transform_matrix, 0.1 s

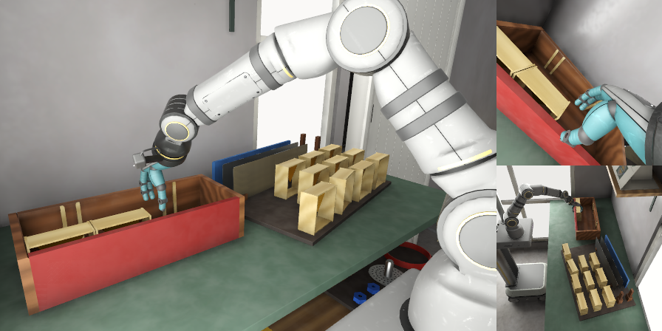R 584 190 149, 2 -1 -100, 100 1 2, 52, tips 13 7 104, 20 72 106, 6 72 106. Base. Camera -30 439 428, 74 -60 -30, -62 -78 2
matrix: -0.009 1.000 0.022 0.584 1.000 0.009 -0.012 0.190 -0.012 0.021 -1.000 0.149; gripper: 0.052; thumb: 0.013 0.007 0.104; index: 0.020 0.072 0.106; middle: 0.006 0.072 0.106
base: 0.000 0.000 0.000

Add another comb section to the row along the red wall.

matrix: -0.044 0.999 0.018 0.563 0.999 0.045 -0.012 0.114 -0.013 0.017 -1.000 0.149; gripper: 0.053; thumb: 0.013 0.006 0.104
